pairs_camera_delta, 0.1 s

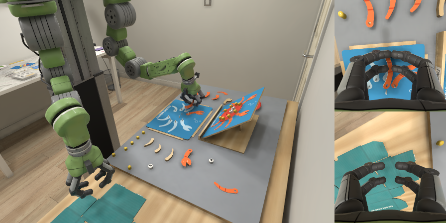R -219 227 622, 6 85 53, 79 -36 49, 19, tips 18 -18 131, 18 18 131, -18 18 131, -18 -18 131. L 141 -48 1082, 26 65 72, 80 28 -54, 0, tips 18 8 130, 18 -5 130, -18 -11 130, -18 11 131. Base. Camera 580, -6 -85 -53

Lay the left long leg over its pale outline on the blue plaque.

R: position x=+0 y=+0 z=+0 grip=-1 thumb thumb_x=+0 thumb_y=+0 thumb_z=-1 index index_x=+0 index_y=+0 index_z=+0 middle middle_x=+0 middle_y=+0 middle_z=+0 ring ring_x=+0 ring_y=+0 ring_z=+0 | L: position x=+1 y=+1 z=+1 rotation rx=+0.2 ry=+0.1 rz=-0.1 grip=+1 thumb thumb_x=+0 thumb_y=-2 thumb_z=-1 index index_x=+0 index_y=+2 index_z=-1 middle middle_x=+0 middle_y=+3 middle_z=-1 ring ring_x=+0 ring_y=-4 ring_z=-2 | base forward=+0 left=+0 turn_left=+0.0
